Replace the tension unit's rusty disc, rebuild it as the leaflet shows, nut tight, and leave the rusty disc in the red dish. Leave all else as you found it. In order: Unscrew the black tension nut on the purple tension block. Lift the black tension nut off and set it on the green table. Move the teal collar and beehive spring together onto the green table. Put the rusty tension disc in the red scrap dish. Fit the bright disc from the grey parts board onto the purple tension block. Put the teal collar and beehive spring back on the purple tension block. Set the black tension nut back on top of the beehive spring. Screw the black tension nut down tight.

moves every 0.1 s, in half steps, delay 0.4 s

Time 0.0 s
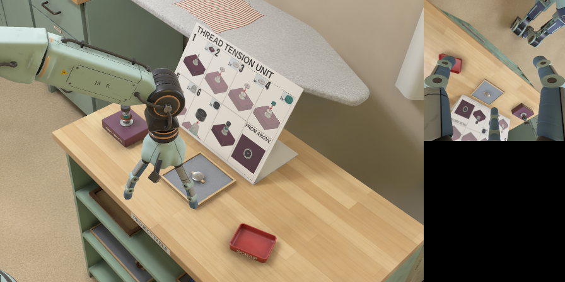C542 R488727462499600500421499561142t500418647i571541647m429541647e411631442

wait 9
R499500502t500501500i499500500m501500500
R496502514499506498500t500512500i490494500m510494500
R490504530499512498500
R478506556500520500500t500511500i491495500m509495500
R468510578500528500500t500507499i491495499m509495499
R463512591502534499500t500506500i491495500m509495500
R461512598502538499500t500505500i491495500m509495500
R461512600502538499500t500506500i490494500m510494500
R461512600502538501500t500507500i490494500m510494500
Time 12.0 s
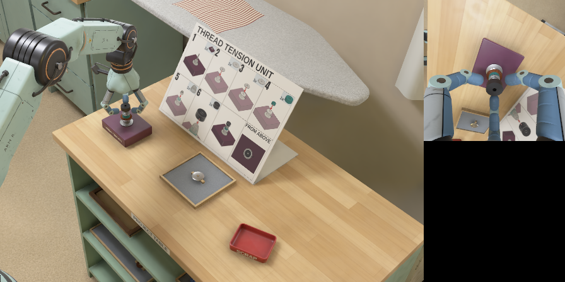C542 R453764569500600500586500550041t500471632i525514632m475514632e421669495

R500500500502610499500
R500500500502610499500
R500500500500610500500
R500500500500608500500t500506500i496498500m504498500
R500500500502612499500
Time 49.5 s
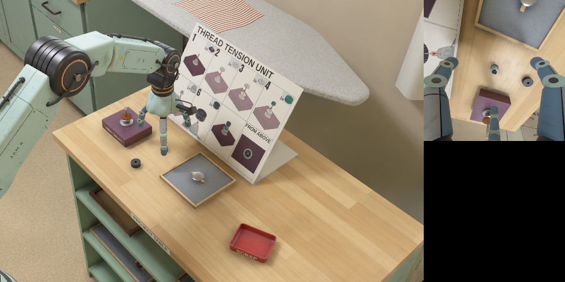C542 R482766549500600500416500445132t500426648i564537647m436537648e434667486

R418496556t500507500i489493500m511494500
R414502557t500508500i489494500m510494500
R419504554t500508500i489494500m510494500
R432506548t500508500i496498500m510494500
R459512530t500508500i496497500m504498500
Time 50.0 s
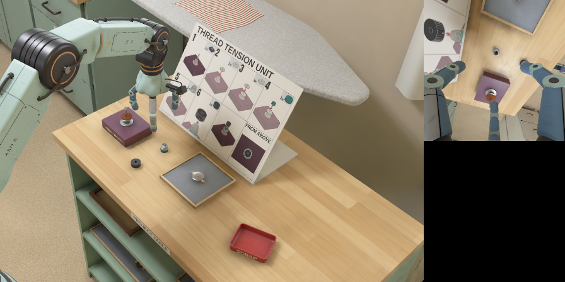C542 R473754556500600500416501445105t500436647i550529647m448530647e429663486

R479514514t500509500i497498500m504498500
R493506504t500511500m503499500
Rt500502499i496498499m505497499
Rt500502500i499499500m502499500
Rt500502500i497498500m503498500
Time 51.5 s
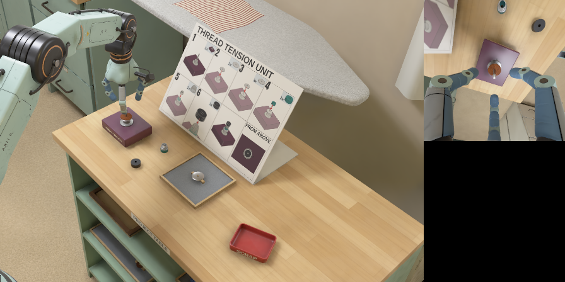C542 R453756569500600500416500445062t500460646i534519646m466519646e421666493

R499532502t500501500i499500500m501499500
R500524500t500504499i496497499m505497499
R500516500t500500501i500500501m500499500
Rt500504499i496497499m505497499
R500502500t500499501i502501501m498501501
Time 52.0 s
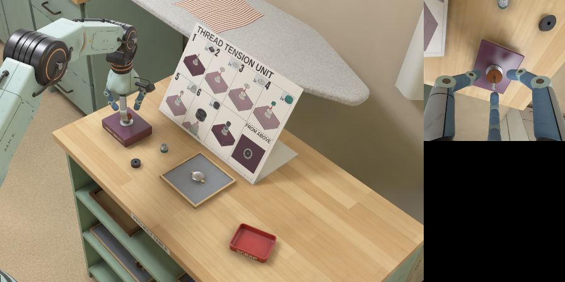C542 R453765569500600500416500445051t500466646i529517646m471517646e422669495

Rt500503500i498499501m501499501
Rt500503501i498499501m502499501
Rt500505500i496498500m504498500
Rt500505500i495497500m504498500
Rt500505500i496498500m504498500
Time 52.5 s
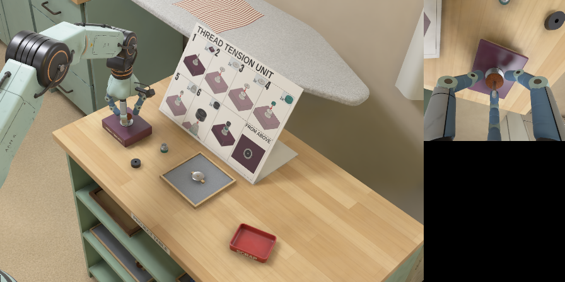C542 R453769569500600500416500445043t500469646i526515646m475514646e422671496

Rt500505500i496498500m504498500
Rt500505500i496497500m504498500
Rt500501500i499499500m501500500
Rt500503499i495497498m505497498
Rt500505497i492496496m507495496
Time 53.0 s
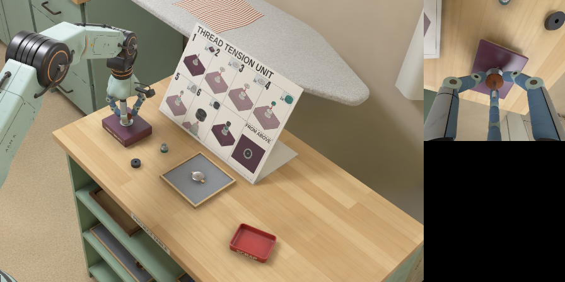C542 R453769569500600500416500445032t500476647i521512647m479512647e422671496

hold
Rt500507498i492496497m508495497
hold
hold
hold
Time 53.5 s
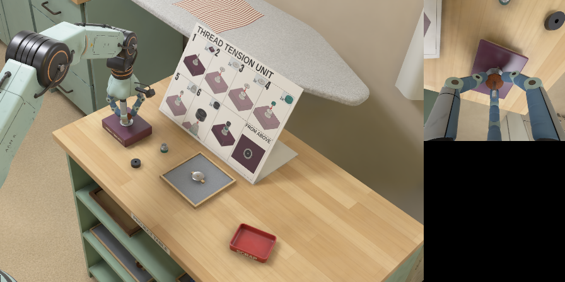C542 R453769569500600500416500445029t500477647i520511647m481511647e422671496

R500494500
R500486500
R500476500
R500466500
R500460500
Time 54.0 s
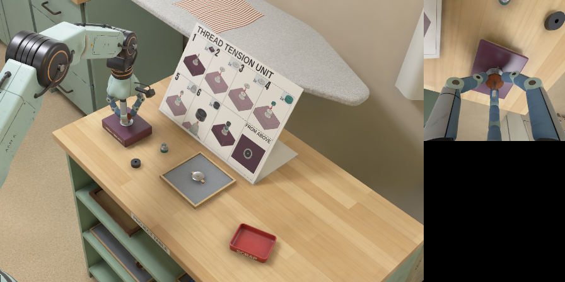C542 R453769569500600500416500445028t500478647i520512647m481511647e422671496

R500458500
R500464500
R500474500
R500486500
hold
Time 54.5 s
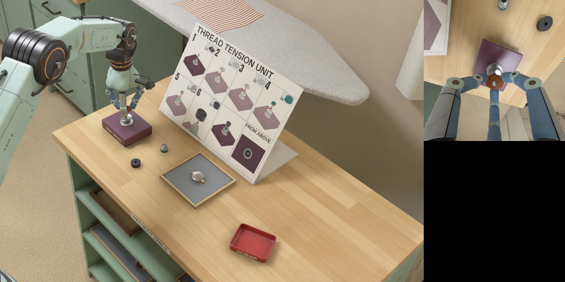C542 R453761569500600500416500445028t500478647i520512647m481511647e421668494

hold
hold
R507500490500504500500
R520500476500510500500
R538500456500518500500
R553500437500524500500
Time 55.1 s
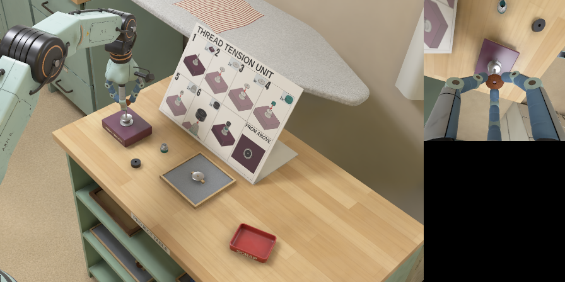C542 R453756569500600500416500445028t500478647i520512647m481511647e421666493

R562498425500528500500
R567498419500532500500
R570498416500532500500
R569500419500532500500
R570500416498532501500
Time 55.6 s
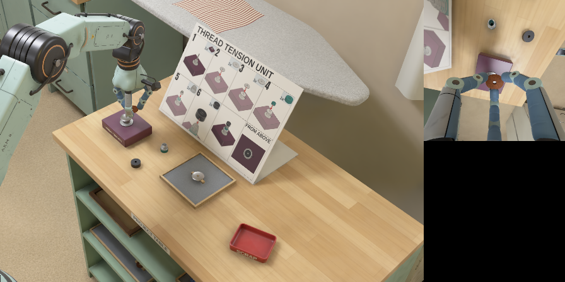C542 R460756560500600500410500456028t500478647i520512647m481511647e424662488

R570498416498532501500
R569498419500532500500
R570498416499534498500
R568500417498532499500
R568500417498532501500
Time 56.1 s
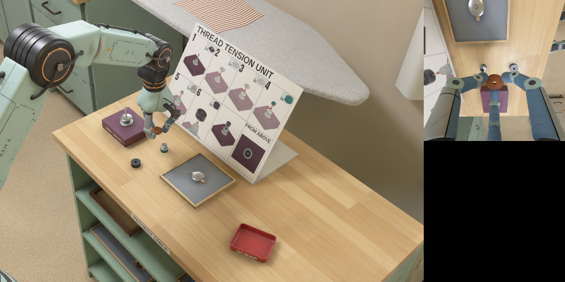C542 R479756537500600500401500485028t500478647i520512647m481511647e430655477

R570500416500532500500
R570498416499532498500
R569498419499532498500
R569500419500534500500
R568500417498532501500
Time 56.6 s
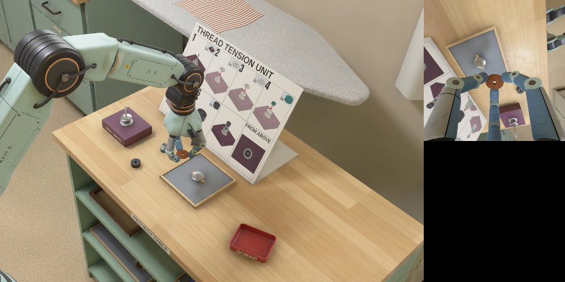C542 R498756515500600500401500516028t500478647i520512647m481511647e437654468

R568500417498532501500
R568498417499532498500
R568500417499532498500
R567502419500532500500
R565510422500534500500
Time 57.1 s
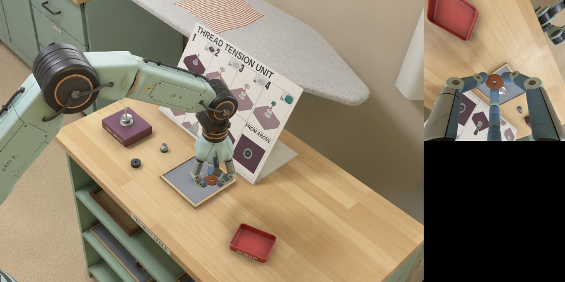C542 R517756492500600500411500546028t500478647i520512647m481511647e446656459

R552530440499534498500t500506497i493495497m508496497
R534550459499532498500
R517550479499522498500
R506536492498514501500
R500518500
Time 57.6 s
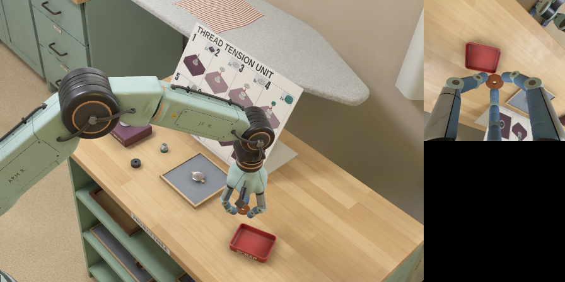C542 R536756470499600501430499571028t500478647i520512647m481511647e457663451

hold
hold
hold
hold
R502510501
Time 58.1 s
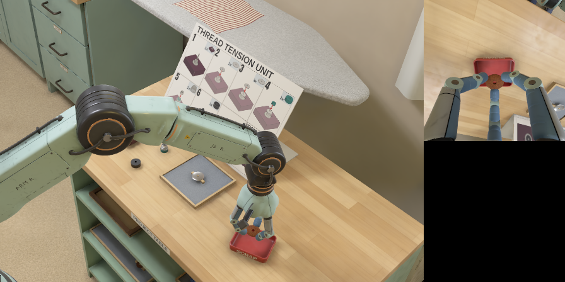C542 R541766464499600500444500583028t500478646i520511647m481512647e463670449

R504522505
R504536507
R504544507
R502544506501500498500
R501534502
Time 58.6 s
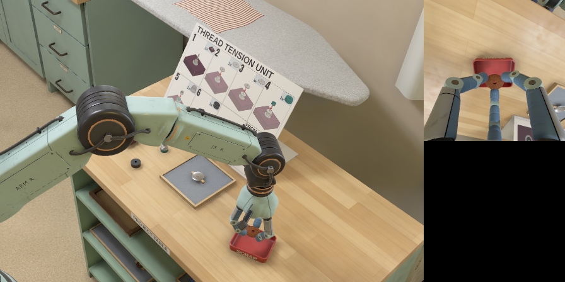C542 R541768464500600500444500583028t500478646i520511647m481512647e463670449

R500526500500500500500
R500518500
R500510500i492497497m507495497
hold
hold
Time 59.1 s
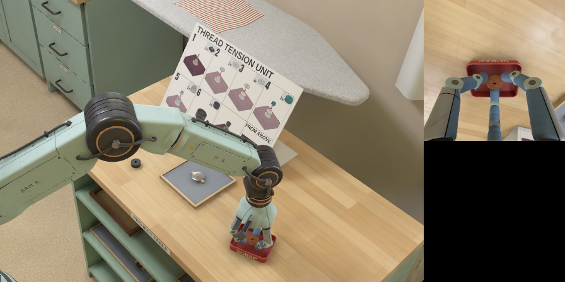C542 R541778466500600500444500583028t500478646i520511647m481512647e466675450

Rt500505498i494497498m505496498
R500498500500502500500t500502499i498499499m502499499
Rt500499500i501500500m499501500
R500498500t500497500i503501500m498502500
R500488500t500495500i505502500m496503500
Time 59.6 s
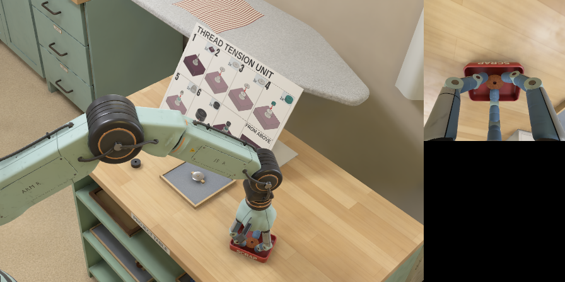C542 R541780466500600500444500583028t500478646i519512647m481511647e466677450

R500474500500498500500t500498500i501501500m498501500
R500454500500494500500t500493500i506503500m494503500
R499438502500490500500
R493432510500486500500
R484434523500480500500
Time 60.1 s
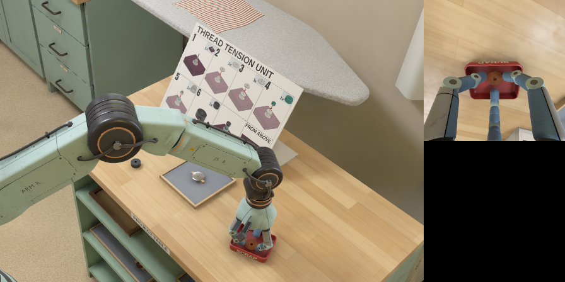C542 R541778466500600500445500583036t500474646i523513647m478513647e466676450

R470456550500478500500
R455482571500478500500
R448496583501478502500
R445500586501478502500
R443500586500478500500
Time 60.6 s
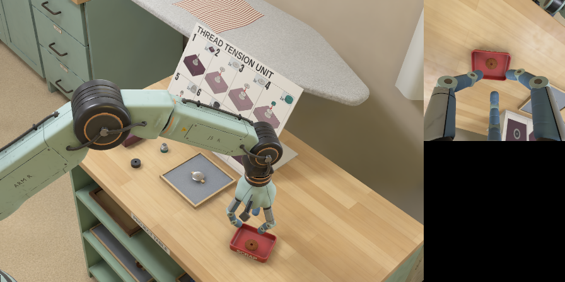C542 R539762469501600500434500575047t500468646i528516647m473516647e461668450

R445500586500478500500
R445500586500478500500
R447500585500478500500
R445502586501478502500
R446506583501478502500
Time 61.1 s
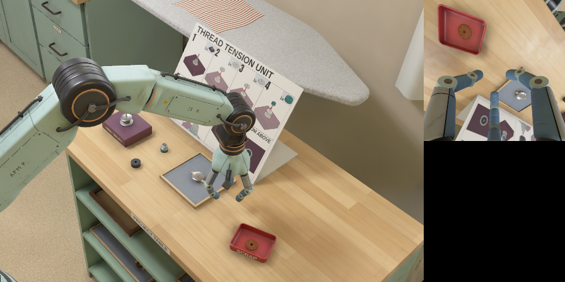C542 R524761492501600500420500559047t500468646i528516647m473516647e452662459

R457524568500478500500
R468540550500478500500
R483540528501484502500
R494530510502490501500
R498516501502496499500
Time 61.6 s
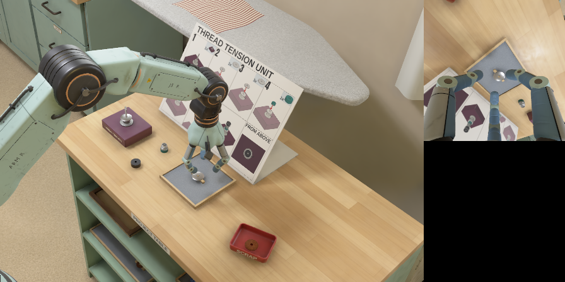C542 R510762515500600500409500541047t500468646i528516647m473516647e445662469

R499504498
hold
hold
hold
R502514501
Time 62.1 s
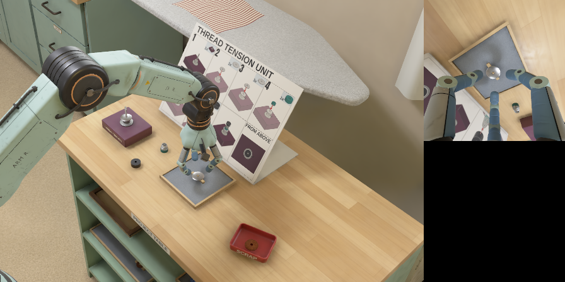C542 R506770520500600500405500531047t500468646i528516647m473516647e445666474

R505528503
R505538503
R502540499
R500530500
R500518500
R500508500
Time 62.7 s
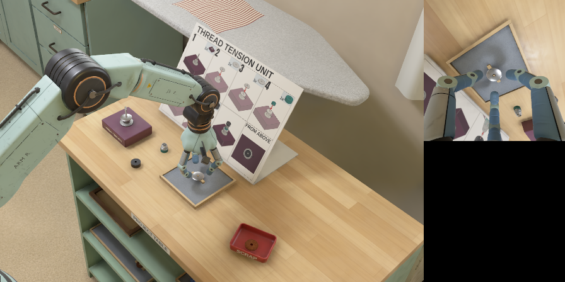C542 R507773520500600500405500531047t500468646i528516647m473516647e446667474

hold
hold
R500500500t500505500i495497500m505497500
hold
hold
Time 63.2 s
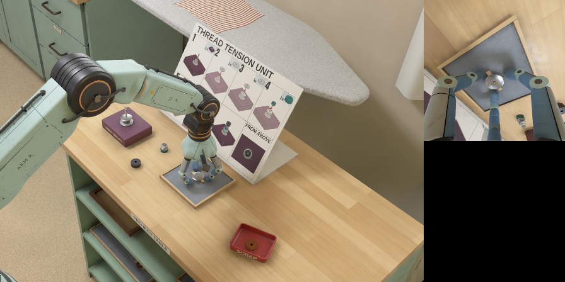C542 R507780520500600500405500531047t500468646i528516647m473516647e448671476

Rt500505500i495497500m505497500
Rt500505500i495497500m505497500
Ri495497500m505497500
Ri498499499m503498499
Rt500503499i495497498m505497498
Rt500505498i492496496m508495496
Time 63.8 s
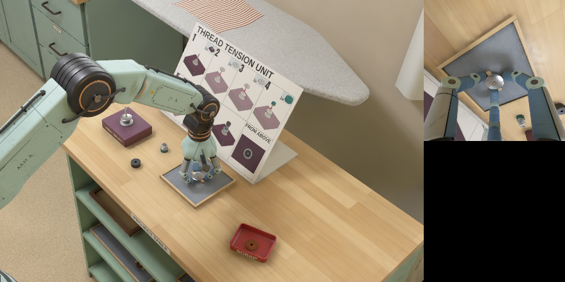C542 R507780520500600500405500531036t500474646i523513647m478513647e448671476

hold
Rt500505498
Rm507496497
hold
Ri494496498
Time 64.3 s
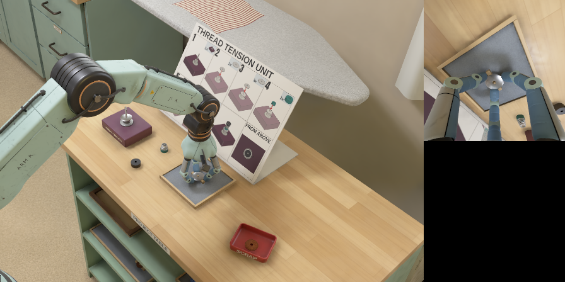C542 R507780520500600500405500531030t500476647i520511647m481511647e448671476

hold
R500496500
R500488500
R500476500500496500500
R500464500500492500500
R500446500500486500500
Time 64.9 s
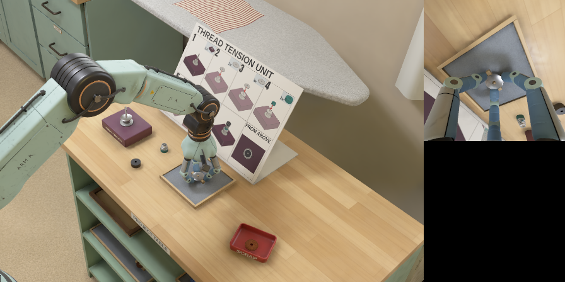C542 R507780520500600500405500531030t500476647i520511647m481511647e448671476

R498424501500476500500
R491416507500470500500
R479426520498466501500
R461446538498466501500
R441472556500466500500
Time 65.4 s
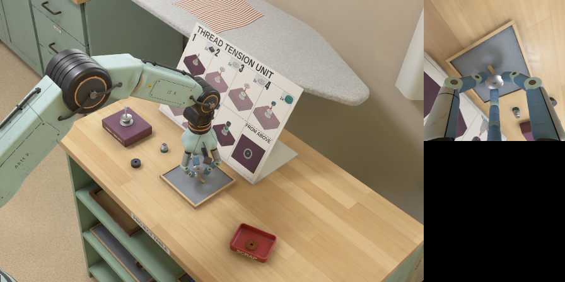C542 R507771520500600500403500525030t500476647i520511647m481511647e446667474

R427490564500466500500
R424498569500466500500
R424500571501466502500
R422502571501466502500
R420502572500466500500
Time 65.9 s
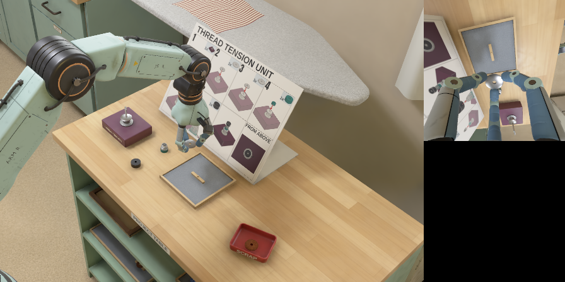C542 R498755528500600500400500494030t500476647i520511647m481511647e439659474

R420502572500468500500
R424502569500468500500
R424502569501468502500
R427502566501468502500
R436502559500472500500
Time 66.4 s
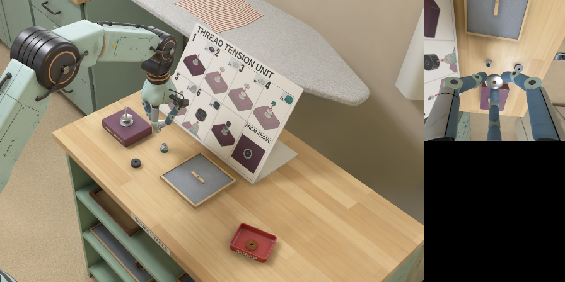C542 R477754547500600500407500462030t500476647i520511647m481511647e430660482

R448504546500478500500t500506498i493495497m506497498
R468508528502486501500
R487508512502494501500
R497502503
hold
